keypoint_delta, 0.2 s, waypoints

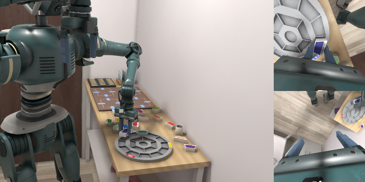R -167 180 847, 0 100 0, 55 0 84, 110. L -16 626 1235, -1 100 -1, -88 0 47, 33. Base. Camera 683, 2 32 95, 100 -7 0

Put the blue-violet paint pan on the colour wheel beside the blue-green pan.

R500500500 L500509499505501498497501502
